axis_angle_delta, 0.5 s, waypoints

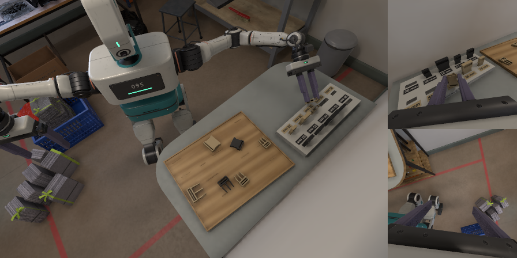R 330 -350 232, 0 0 -100, 0 -100 0, 128. L 309 704 81, 84 4 -54, 5 -100 0, 32. Base. Camera 746 157 833, -50 2 -87, 23 97 -11

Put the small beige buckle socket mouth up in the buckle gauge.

right position: 0.0 0.1 0.0
left position: -2.7 9.2 -0.3; rotation: 0.15 -0.68 0.72 21.2; gripper: 0.0
base: 0.0 0.0 0.0
